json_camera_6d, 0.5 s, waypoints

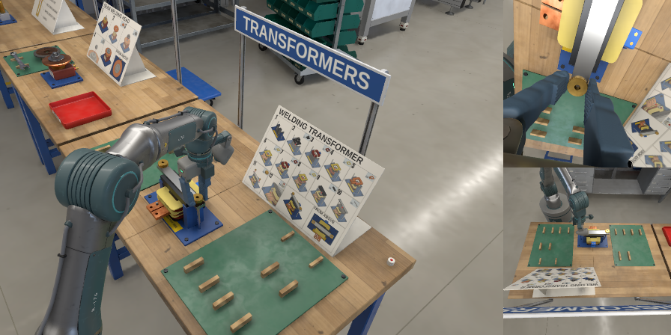R -144 81 1149, -4 77 63, 76 -39 53, 31. Base. Camera 929, 4 -77 -63
{"arm": {"position": [-0.144, 0.081, 1.149], "rotation": [-0.654, -0.502, 0.566, 0.755, -0.390, 0.526], "gripper": 0.031}, "base": [0.000, 0.000, 0.000]}

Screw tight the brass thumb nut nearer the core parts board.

{"arm": {"position": [-0.141, 0.090, 1.139], "rotation": [0.171, -0.613, 0.771, 0.984, 0.140, -0.108], "gripper": 0.021}, "base": [0.000, 0.000, 0.000]}
